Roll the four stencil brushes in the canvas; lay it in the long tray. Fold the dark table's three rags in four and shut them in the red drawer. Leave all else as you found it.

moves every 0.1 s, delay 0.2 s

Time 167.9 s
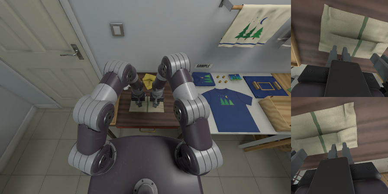C558 R522695357501600500600499501020e530573330 L489695357500600501600500501018e479577324 E500557

R499503494 L499503493
R498506489 L499506489
R498508485 L500508486
R498510485 L500510486
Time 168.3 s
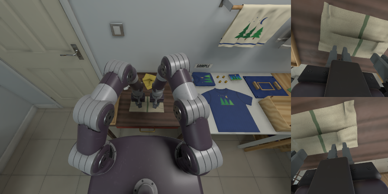C558 R521696356501600500600499501020e530574330 L489696356500600501600500501018e479577324 E500557

R498510488 L500510488
R499510491 L500510490
R499509494 L500509494
R499507497 L500507497
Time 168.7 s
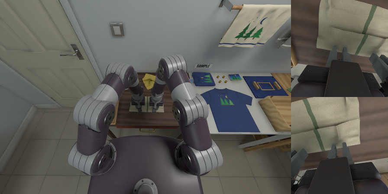C558 R521701351501600501600499501020e528576331 L489700351500600501600500501018e480579323 E500557

R500504498 L500504498
hold
R500500499500500500497
R500499499
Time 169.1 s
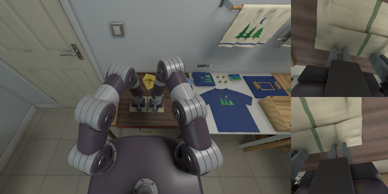C558 R521703350501600500600499501020e527578331 L489703349500600501600500501018e481581324 E500557

hold
hold
hold
hold
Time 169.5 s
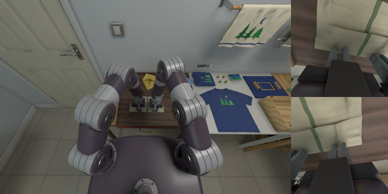C558 R521703350501600500600499501017e527578331 L489703349500600501600500501018e481581324 E500557

R500499499500500500503
hold
R500500500 L500500499
R500500500501500500497
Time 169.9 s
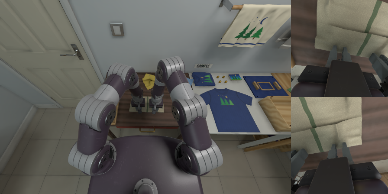C558 R521703349501600500600499501020e527578331 L489703349500600501600500501018e481581324 E500557

R500500499 L500501499
R500500499
R500501500 L500500500
R500501502 L500500502
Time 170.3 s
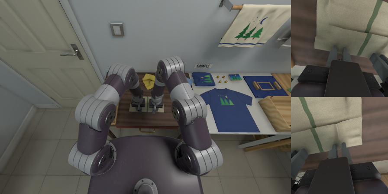C558 R521704350501600501600499501017e527579331 L489704349500600501600500501018e481581324 E500557

R500501504 L500500505
R500501506499500500503 L500501507
R500500508 L500500508
R501500509500500499500 L499500508
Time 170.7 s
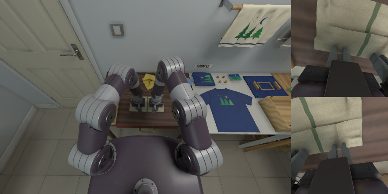C558 R521704351501600501600499501017e527579332 L489704351500600501600500501018e481582325 E500557

R501501509500500499497 L500501509
R500501509 L500500509
R500500507500500500500 L500500508
R500500506 L500500507
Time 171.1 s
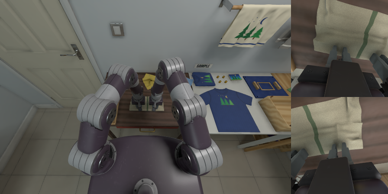C558 R521704355501600500600499501017e528580333 L489704355500600501600500501018e480583326 E500557

R500500505 L500500504
R501500503 L500500502
R501500501500500500503
R500500499500500500503
